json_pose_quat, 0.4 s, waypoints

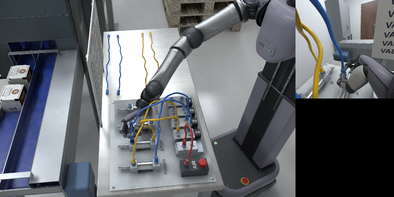R 708 41 73, 28 77 -57, 95 -32 2, 3, tips 14 28 90, 16 49 92, 5 38 52, -9 37 47. Base. Camera 892 588 893, -29 -62 -73, -91 42 -1
{"arm": {"position": [0.708, 0.041, 0.073], "rotation": [0.262, -0.717, -0.519, -0.384], "gripper": 0.003, "thumb": [0.014, 0.028, 0.090], "index": [0.016, 0.049, 0.092], "middle": [0.005, 0.038, 0.052], "ring": [-0.009, 0.037, 0.047]}, "base": [0.000, 0.000, 0.000]}

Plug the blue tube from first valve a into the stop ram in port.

{"arm": {"position": [0.708, 0.041, 0.060], "rotation": [0.265, -0.714, -0.518, -0.390], "gripper": 0.000, "thumb": [0.015, 0.035, 0.087], "index": [0.017, 0.041, 0.087], "middle": [0.006, 0.038, 0.052], "ring": [-0.009, 0.036, 0.047]}}
